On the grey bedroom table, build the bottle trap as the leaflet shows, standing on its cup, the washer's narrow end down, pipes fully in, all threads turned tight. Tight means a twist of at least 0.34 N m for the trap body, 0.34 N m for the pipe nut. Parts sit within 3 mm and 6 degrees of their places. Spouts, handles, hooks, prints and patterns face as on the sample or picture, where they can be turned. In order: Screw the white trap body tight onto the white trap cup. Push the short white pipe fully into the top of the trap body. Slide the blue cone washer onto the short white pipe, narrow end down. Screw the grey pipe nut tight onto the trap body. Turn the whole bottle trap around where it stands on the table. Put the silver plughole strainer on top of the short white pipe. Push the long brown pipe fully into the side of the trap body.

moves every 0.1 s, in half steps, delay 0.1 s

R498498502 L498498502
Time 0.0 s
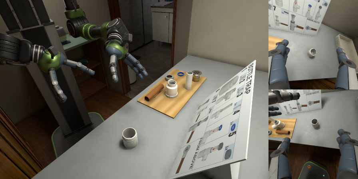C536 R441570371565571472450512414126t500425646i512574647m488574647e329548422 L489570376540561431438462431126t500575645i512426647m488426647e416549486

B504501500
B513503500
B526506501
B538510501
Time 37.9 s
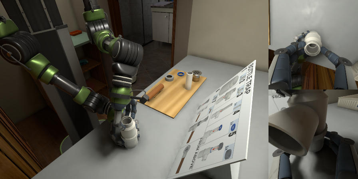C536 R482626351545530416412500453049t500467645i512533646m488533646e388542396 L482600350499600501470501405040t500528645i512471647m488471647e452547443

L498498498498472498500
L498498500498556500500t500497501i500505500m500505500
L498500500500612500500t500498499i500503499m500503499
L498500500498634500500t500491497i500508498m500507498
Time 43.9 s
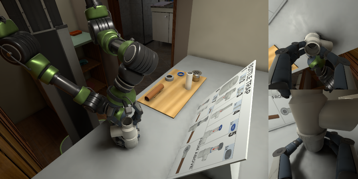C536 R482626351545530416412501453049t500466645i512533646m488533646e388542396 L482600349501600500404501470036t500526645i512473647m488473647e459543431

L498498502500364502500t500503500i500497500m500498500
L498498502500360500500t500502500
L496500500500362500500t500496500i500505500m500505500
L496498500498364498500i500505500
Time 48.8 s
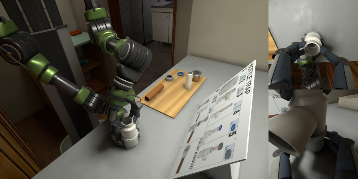C536 R482626351545530416412500453049t500466645i512533646m488533646e388542396 L482601350501600501421501439032t500523644i512474646m488474646e456545437

L500498502500556500500
L498498502500558500500
L498498502500558502500
L498498502500550502500i500528489m500521492
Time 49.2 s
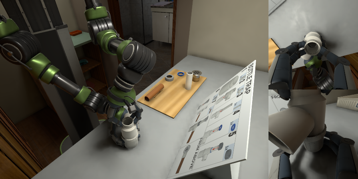C536 R482626351543530415411501455049t500465645i512532645m488532645e389541396 L483600350501600500406501465032t500523644i512473647m488477646e458544433

L500498500500540500500
L498500500500524500500i500530489m500518494
hold
Li500532488m500515494
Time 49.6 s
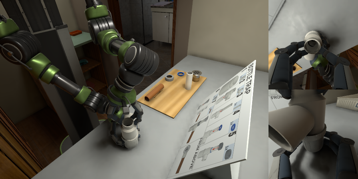C536 R482626351543530415411501455049t500465645i512532645m488532645e389541396 L483600351501600500401501488029t500522643i512471647m488481645e460542430

hold
hold
Rt500534489i500475493m500475493 L498498500500500500500
hold
hold
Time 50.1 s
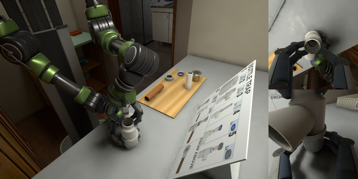C536 R482626351543530415411501455049t500465645i512532645m488532645e389541396 L483600351501600500401501489029t500522643i512471647m488481645e460542429

hold
L498498500500500500500
hold
hold
L498498500
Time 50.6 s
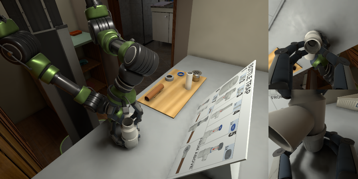C536 R482626351543530415411501455049t500465645i512532645m488532645e389541396 L483600351501600501401501488029t500522643i512471647m488481645e460543430

Lt500475489i500529489m500513495
Lt500488496i500514496m500506498
L498500498t500501500i500500501m500499500
L498500496498502500500t500502500i500498500m500498500
Lt500503500i500498500m500498500
L498500498498494502500t500503500i500497500m500497500
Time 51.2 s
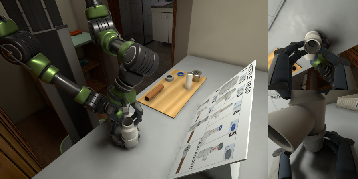C536 R482626351544530415411501454049t500466645i512532646m488532645e389541396 L483600351501600500401501488034t500524644i512469647m488479645e460542430

L498500500500480502500t500507501i500495500m500490501
L498498500500460502500t500507501m500488501
L500498500500438502500t500506501i500498499m500487501
L498500502500424502500i500502500m500493501
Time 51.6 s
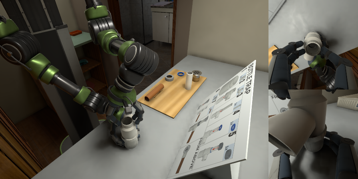C536 R482626351544530416411501454049t500466645i512532646m488532646e389541396 L483600350500600500403500474047t500531645i512465647m488470646e459543431

L498500502500418500500t500502501m500499501
L498500502498428500500
L498498502498442500500
L498498502498462500500
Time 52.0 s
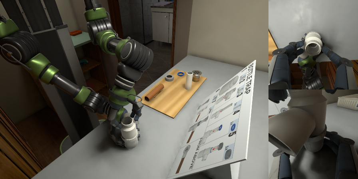C536 R482626351544530416411501454049t500466645i512532646m488532646e389542396 L483601350500600500425500434050t500533646i512467647m488466647e456545438

hold
hold
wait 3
L498500500502502498500t500495500i500506500m500505500
L498500498502506498500
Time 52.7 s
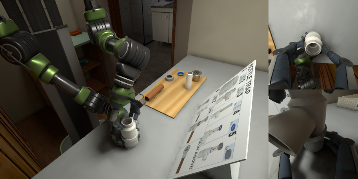C536 R482626351544530416411501454049t500466645i512532646m488532646e389542396 L483600350500600499433499425050t500534646i512467647m488467647e454546441

L498500496502508498500t500495500i500506500m500506500
L498500498500510500500t500495500i500506500m500506500
L498500500500514500500t500494500i500506500m500506500
L498498502500520500500i500501500m500502500
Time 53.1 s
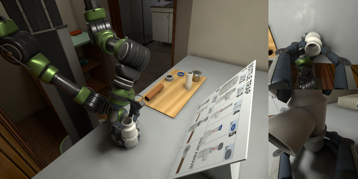C536 R482626351544530416411501454049t500466645i512532646m488532646e389542396 L483601350500600500430500429038t500528646i512473647m488473647e455546439

L498498500500530500500t500488496i500510497m500509497
L498500500500538500500t500477490i500520493m500518494
L498500500500544500500t500468484i500528489m500526490
L498498500500546500500
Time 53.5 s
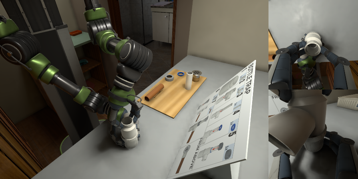C536 R482626351544530416411501454049t500466645i512532646m488532645e389541396 L482601350500600500420500440034t500525645i512474647m488475647e456545437

L498498502500548500500t500470486i500529489m500526490
L498498500500548502500
L498498500498538502500
Rt500535487i500477494m500477495 L498498500498526502500
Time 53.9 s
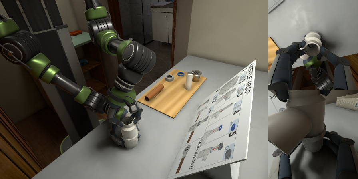C536 R482626351543530415410501456049t500464646i512531645m488531644e390541396 L483601350501600501408501462032t500524644i512473647m488475646e458544433

L498498500498516500500
L498498500500512500500m500523492
L498500498500512500500
L498500498500512502500
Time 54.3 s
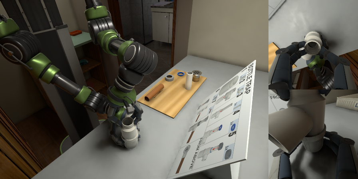C536 R482626351543530415410501455049t500465646i512531645m488531645e390541396 L483601350501600500404501472031t500524644i512473647m488478645e459543432

hold
Li500531488m500521493
hold
hold
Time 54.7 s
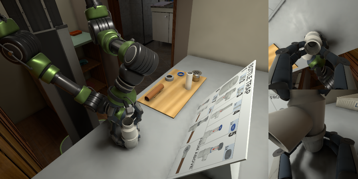C536 R482626351543530415410501456049t500465646i512531645m488531645e390541396 L483601350500600501403501475031t500524644i512473647m488478645e460543431

L498498500500500500500
hold
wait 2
L498498502500500500500
hold
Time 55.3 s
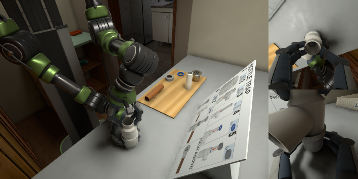C536 R482626351543530415410501455049t500465646i512531645m488531645e390541396 L483601350501600502404501474031t500524644i512473647m488478646e459543431

hold
L498498500
hold
L498498502500500500500
hold
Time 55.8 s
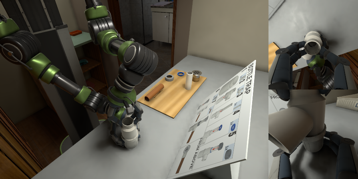C536 R482626351543530415411501455049t500465646i512532645m488532645e389541396 L483601351501600502404501472031t500524644i512473647m488478646e459543431

hold
hold
L498498498498506500500t500474489i500529489m500519493
L498500496496508502500t500488496i500514496m500509497
L498500496496508502500t500501500i500499500m500499500
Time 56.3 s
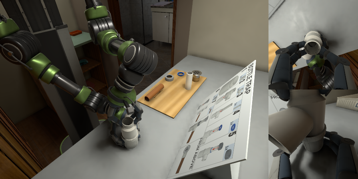C536 R482626351543530415411501455049t500465646i512532645m488532645e389541396 L483601351501600502404501471031t500524644i512473647m488478646e459543432

Rt500535487i500475494 L498498498
L498490500t500501500i500499500m500498500
L498476500t500502500i500498500m500496500
L500454500t500505500i500495500m500492500
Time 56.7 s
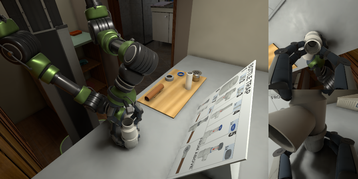C536 R482626351544530415411501454049t500467645i512533646m488533646e389541396 L482600350500600500403500474036t500526645i512470647m488477646e459543431

Rt500532488i500472492m500473493 L504438504498500498500t500509500i500494499m500489500
L515438523496496496500i500497499
L530450546492490494500t500505501m500495501
L553470571486484491500t500501501
